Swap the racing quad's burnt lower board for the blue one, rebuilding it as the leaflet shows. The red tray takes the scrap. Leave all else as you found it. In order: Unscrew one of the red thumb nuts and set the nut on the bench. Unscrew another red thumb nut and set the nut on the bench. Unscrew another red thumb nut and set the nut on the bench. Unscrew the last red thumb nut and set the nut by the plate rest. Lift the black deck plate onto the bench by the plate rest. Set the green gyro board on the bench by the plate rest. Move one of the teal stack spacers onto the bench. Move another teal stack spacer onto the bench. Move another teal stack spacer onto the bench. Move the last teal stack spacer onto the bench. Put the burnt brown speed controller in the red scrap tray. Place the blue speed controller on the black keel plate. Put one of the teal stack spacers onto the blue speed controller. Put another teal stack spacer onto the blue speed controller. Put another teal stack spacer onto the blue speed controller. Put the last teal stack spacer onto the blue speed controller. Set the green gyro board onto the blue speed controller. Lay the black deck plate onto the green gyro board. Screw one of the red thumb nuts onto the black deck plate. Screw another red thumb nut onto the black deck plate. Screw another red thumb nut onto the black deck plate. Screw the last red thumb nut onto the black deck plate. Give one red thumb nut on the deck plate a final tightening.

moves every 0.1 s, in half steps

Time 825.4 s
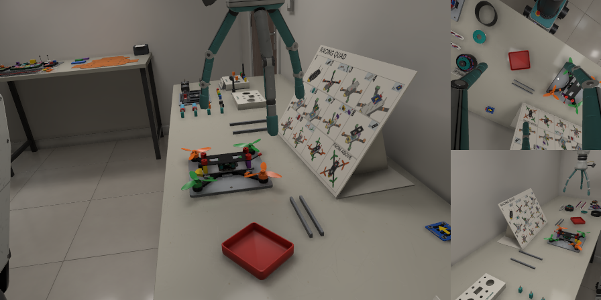C525 R513544377500600500488500599175t500404700i583548700m417548700e483475293

R498498502
R498506489500492500500t500506500i495497500m505497500
R501520469500478500500t500512500i490494500m510494500
R502538443500460500500t500512500i490494500m510494500
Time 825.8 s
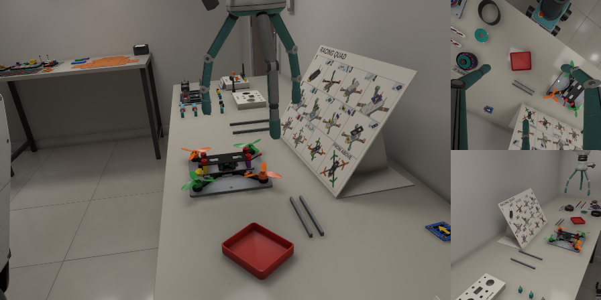C525 R513546374500600500481500598160t500414700i575543700m425543700e483476291

R505550421500446500500t500511500i491495500m509495500
R504560407500434500500t500511500i490495500m510495500
R506566399498430500500t500511500i491495500m509495500
R504568397498426500500t500511500i491495500m509495500
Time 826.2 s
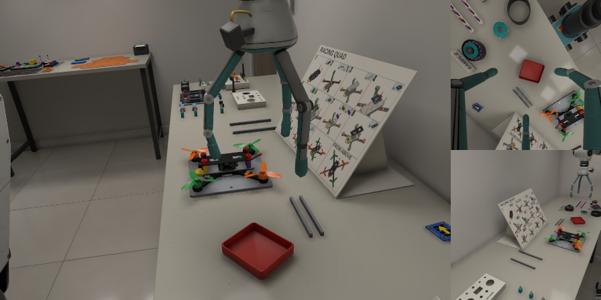C525 R514557358500600500446500584133t500428700i563537700m437537700e486483275

R506568397498428500500t500511500i491494500m509494500
R504564405498432500500t500511500i491494500m509494500e500558408
R504556415500440500500t500511500i490494500m510494500e493550419
R503540441500456500500t500511500i490495500m510495500
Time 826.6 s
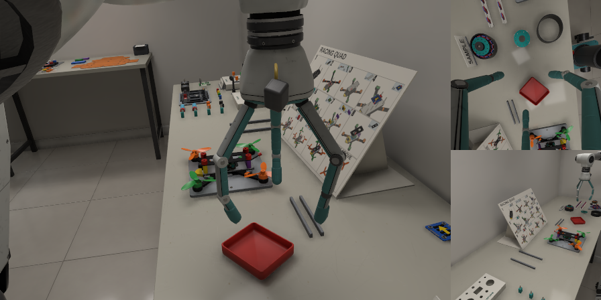C525 R516568341500600500418500557104t500443700i551529700m449529700e486493259

R501520467t500511500i490495500m510495500
R498506489498490500500t500512500i490494500m510494500
Rt500512500i490494500m510494500
Rt500512500i490494500m510494500
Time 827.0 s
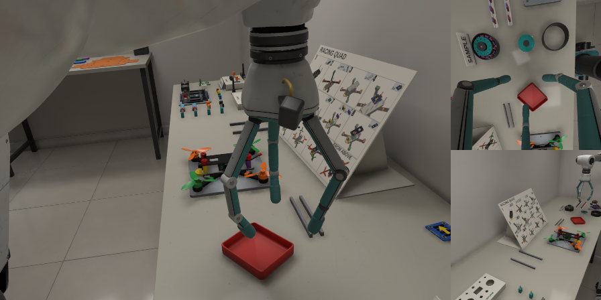C525 R516570339500600500414500551074t500459700i538522700m462522700e485495255

Rt500512500i489494500m511494500
Rt500512500i489494500m511494500
Rt500513500i489494500m511494500
R497496503t500513500i489494500m511493500
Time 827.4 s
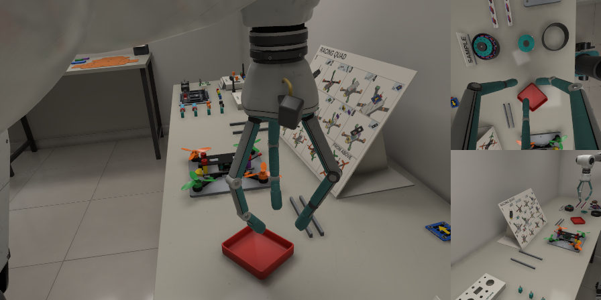C525 R516570339500600500414500551042t500475700i525514700m475514700e485495255

R497494505t500506500i489494500m511494500
Rt500504500i495497500m505497500
R497496503t500503499i498499499m502499499
Rt500508498i493496497m507496497
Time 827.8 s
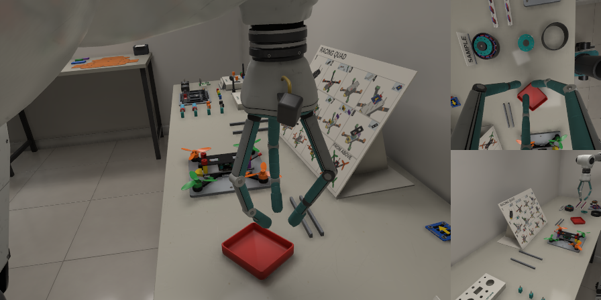C525 R516569339500600500414500551025t500482699i517510699m483510699e485494256

Rt500501500i498499500m501499500
Rt500498501i500500501m500500501
B500501500
B499505500
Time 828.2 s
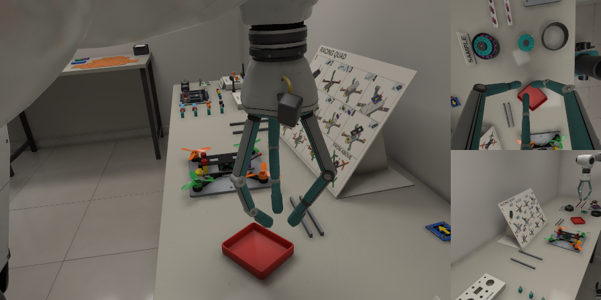C525 R516569339500600500414500551023t500482700i515509700m485509700e485494256

B498514500
B497524500
B496535500
B495543500
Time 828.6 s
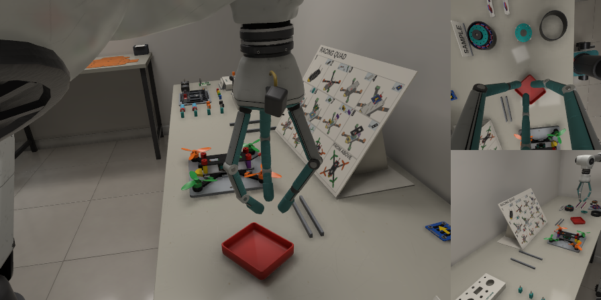C525 R513570349500600500414500551023t500482700i515509700m485509700e484494266

B495550499
B494556499
R498498500 B493561499
B492565500
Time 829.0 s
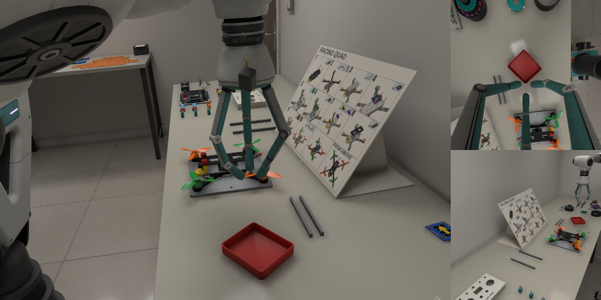C525 R507569374500600500414500551023t500482700i515509700m485509700e478494289

B492568500
B492570500
B492570499
B492568499
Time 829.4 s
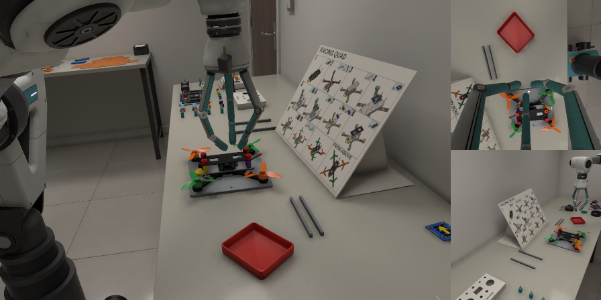C525 R500569403500600500414500551023t500482700i515509700m485509700e471494317

B492566500
B493562500
B493557500
B494550500
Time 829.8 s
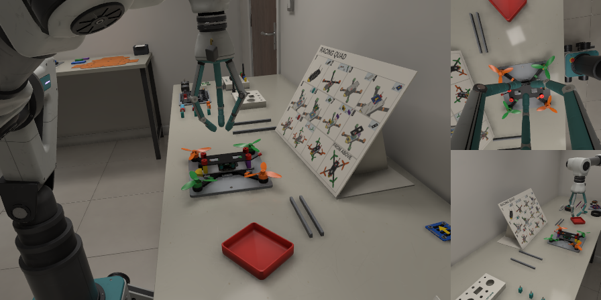C525 R494569428500600500414500551023t500482700i515509700m485509700e464495342

B495543500
B496534499
B497525499
B498516500
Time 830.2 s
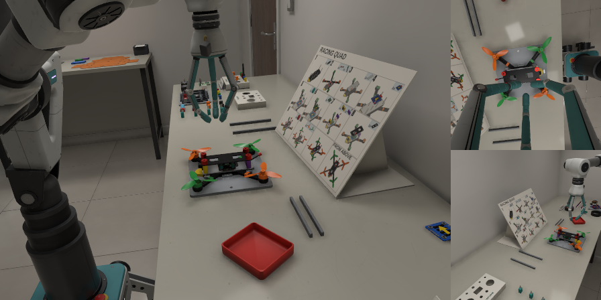C525 R491569441500600499414500551023t500482700i515509700m485509700e460495356

hold
hold
hold
hold
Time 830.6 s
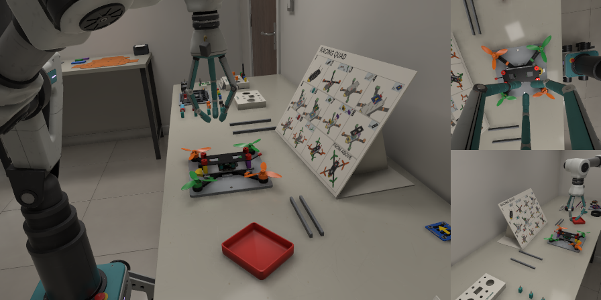C525 R491569441500600500414500551023t500482700i515509700m485509700e460495357

hold
hold
hold
hold
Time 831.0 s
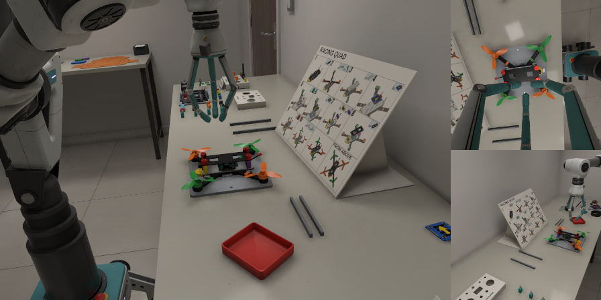C525 R491569442500600500414500551023t500482700i515509700m485509700e460495358

hold
hold
R485524493500536500500
R473552484500574500500
R461576473500606500500
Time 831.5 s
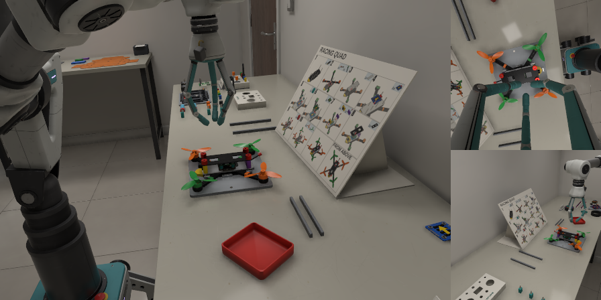C525 R489573440500600500424500565023t500482700i515509700m485509700e460495357

R457582470500618498500e483506468
R461576473500610498500e486506472
R466562478500590500500e486500479
R478538489502558500500e493504486
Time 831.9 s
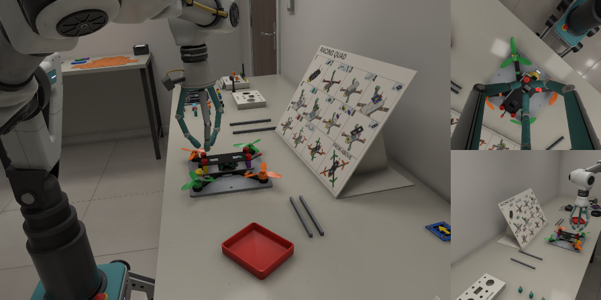C525 R483586435501600500478500598023t500482700i515509700m485509700e457495353

hold
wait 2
R498498502
hold
R498500502500502500500
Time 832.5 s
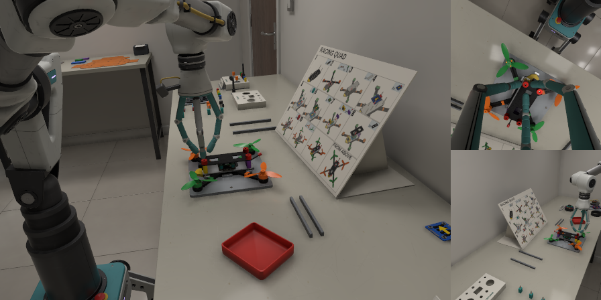C525 R482589435500600500490500600023t500482700i515509700m485509700e457495352

R498502502498504500500
R500506500498506500500
R500508500498506500500
R500508502500506500500
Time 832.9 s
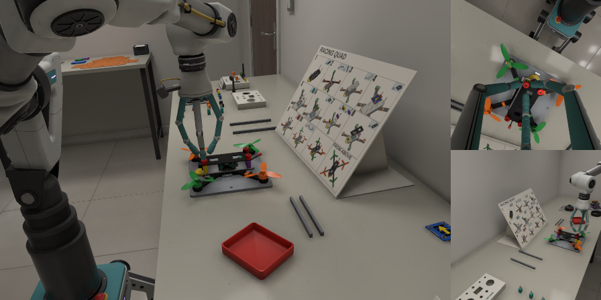C525 R482590435500600500493500600023t500482700i515509700m485509700e457495352

R498510502
R498510502
R498512502
R498510502
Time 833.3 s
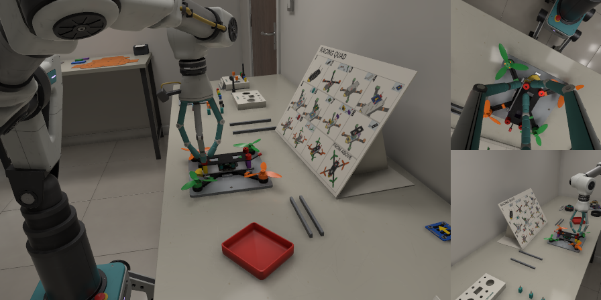C525 R482592435500600500495500600023t500482700i515509700m485509700e458496352

R498510502
R498510502
R498512502
R498512502
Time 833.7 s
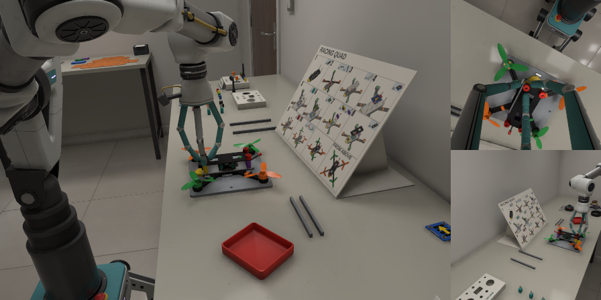C525 R482594434500600500495500600023t500482700i515509700m485509700e458497353

R498512502
R498512502
R498512502
R498496502
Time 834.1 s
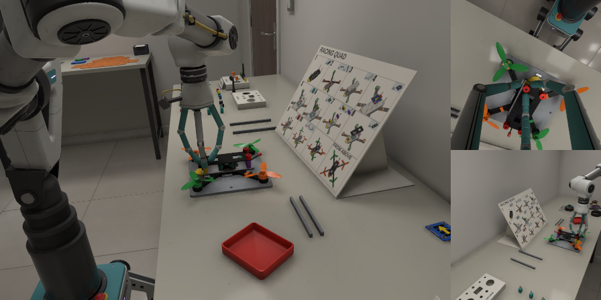C525 R482596435501600500495500600022t500482700i515509700m485508698e459498353

hold
Rm498502502
hold
hold
hold
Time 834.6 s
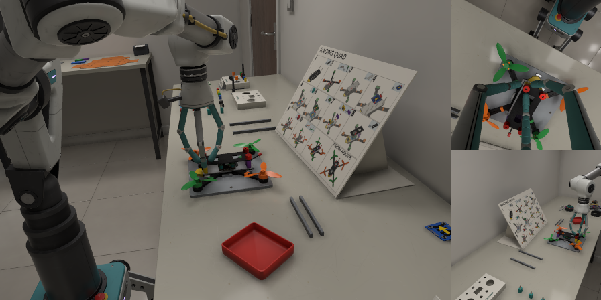C525 R482595434500600500495500600023t500482700i515509700m484509700e459498353

Rt500505500i496497500m504498500
Rt500506500m505497500
Rt500506500i496497500
Rt500506500i495498500m505497500
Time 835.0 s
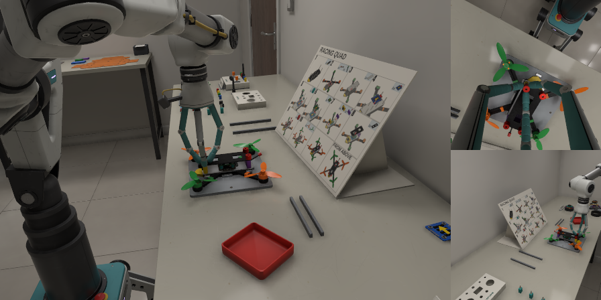C525 R482595435500600500495500600012t500488700i511506700m489507700e459498353

Rt500502500i495498500m505497500
Rt500503499i497499499m502498499
Rt500508497i492495496m508495496
Rt500513495i486492493m514492493
Rt500514494i483490492m517490492
R497496503
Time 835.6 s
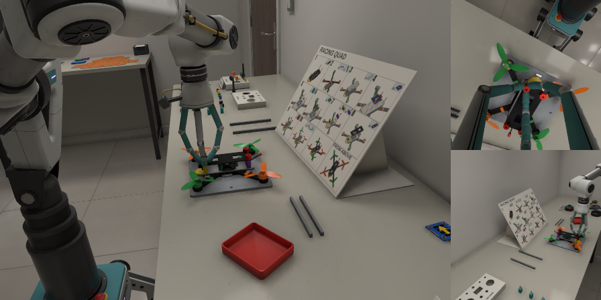C525 R482596434500600500495500600009t500490699i510505699m490506699e459498353

R497496503500492500500t500513495
R497496503500470500500
R498496502500450500500
R498496502500436500500
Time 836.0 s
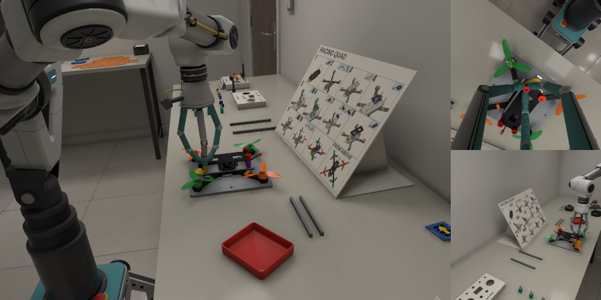C525 R482596435500600500476500597009t500490699i509507699m489504699e459499352

R498496502500432500500m518492493
R498498502498432500500t500509497i490491495m514496495
R498498502498432500500i491490496m514498496e503512495
R497496503500432500500t500508498i492488496m515499496
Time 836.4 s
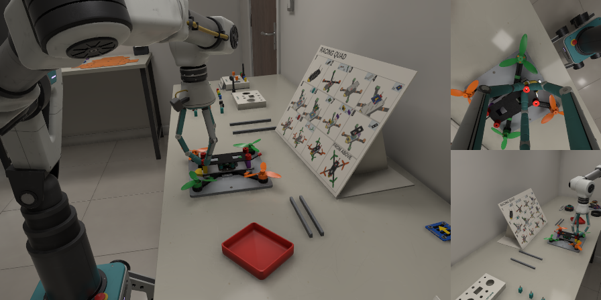C525 R482596435500600500440500580009t500491699i509508699m489503699e460502351

R497496503500432500500
R498498502500432500500
R496498501500440500500
R496498501500460500500t500510496i488489494m515497494
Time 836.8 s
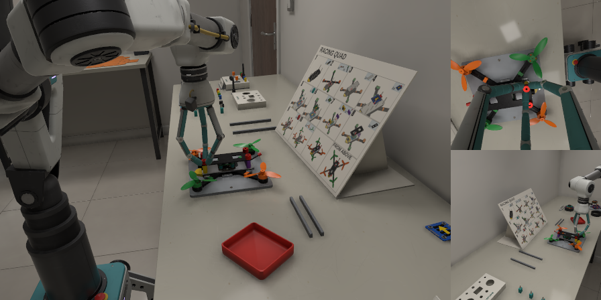C525 R482595435500600500415500552009t500490700i511506699m490505699e461504351

Rt500512495i486489493m517496493
Rt500513495i484488493m518495493
hold
hold
R496496501498454500500i485488493m518496493e501508494
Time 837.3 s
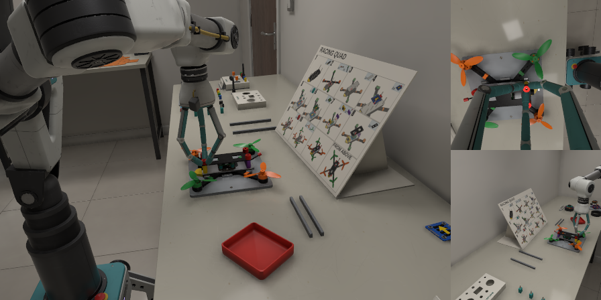C525 R482596435500600500412500548009t500490699i510506699m491505699e461505350

R496496501498406500500
R496496499498368500500e504522491
R496498499500356502500
R496496499500354502500t500511496i486489493m517496494
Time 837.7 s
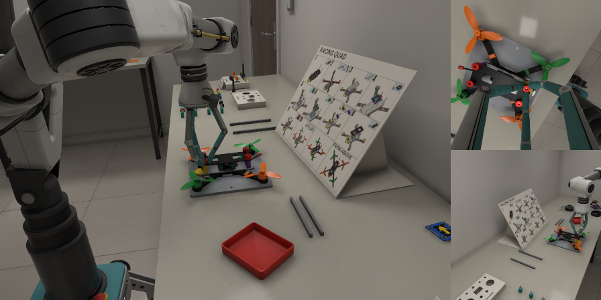C525 R482595435500600500401500486009t500490699i511505699m491505699e462507350

R496498499500354500500e506528489
R498498500500354500500
R498496500500352500500e503518495
R498498500498352500500
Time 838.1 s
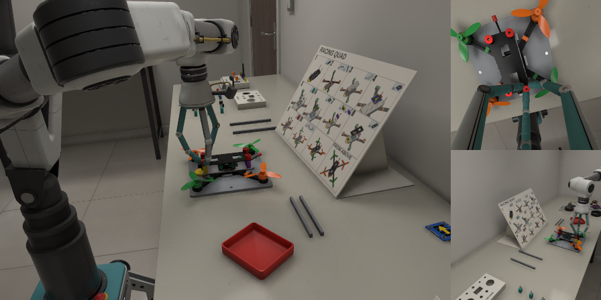C525 R482595435499600500446500416009t500490699i511505699m491505699e463511349

R500496500498352500500m515496494
R500496500500354500500e504524493
R500496500500354500500
R500498500500354500500i485490493
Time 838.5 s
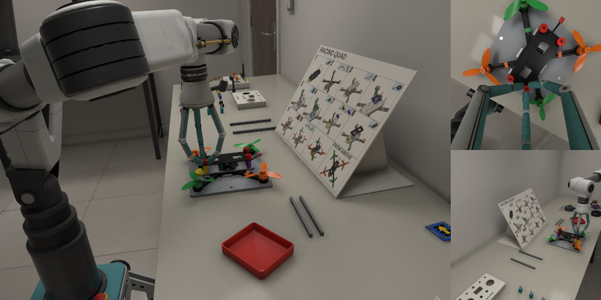C525 R482595435499600500529500404009t500490699i511505699m492506699e464515349

R498496500500352500500e503520497
R500496502500352500500
R500496502500352500500
R500498502500354500500e501518494
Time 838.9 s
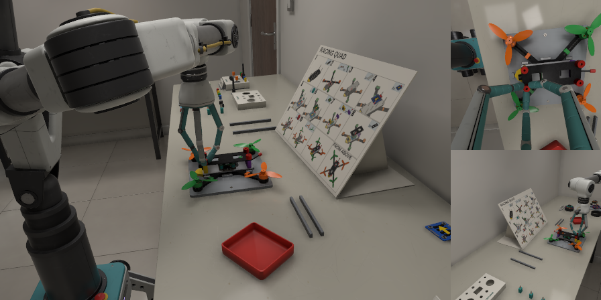C525 R482595434500600500592500461009t500490699i511505699m492506699e465518348

R500498502500354500500i484491494
R499496504500354500500
R499496504500360500500e502516498
R497498503500400500500
